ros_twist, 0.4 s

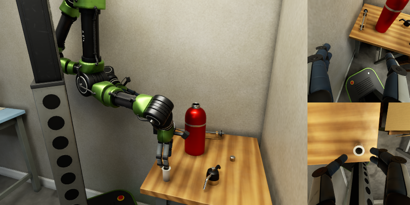R 244 -400 878, 0 0 -100, -68 -74 0, 54, tips 0 -36 145, 12 35 146, -12 35 146. L 282 20 968, 67 -38 -64, -50 -87 0, 126, tips 0 75 145, 12 -74 147, -12 -74 147. Base. Camera -48 -988 1333, 37 87 -33, 91 -40 -4

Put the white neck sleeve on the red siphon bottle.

right_twist: {linear: {x: 0.002, y: 0.001, z: -0.003}, angular: {x: 0.00, y: 0.00, z: 0.00}}
right_gripper: {position: 0.054}
right_thumb: {thumb_x: 0.000, thumb_y: 0.000, thumb_z: 0.000}
right_index: {index_x: 0.000, index_y: 0.000, index_z: 0.000}
right_middle: {middle_x: 0.000, middle_y: 0.000, middle_z: 0.000}
left_twist: {linear: {x: 0.000, y: 0.000, z: 0.000}, angular: {x: 0.00, y: 0.00, z: 0.00}}
left_gripper: {position: 0.126}
left_thumb: {thumb_x: 0.000, thumb_y: 0.000, thumb_z: 0.000}
left_index: {index_x: 0.000, index_y: 0.000, index_z: 0.000}
left_middle: {middle_x: 0.000, middle_y: 0.000, middle_z: 0.000}
cmd_vel: {linear: {x: 0.000, y: 0.000}, angular: {z: 0.000}}
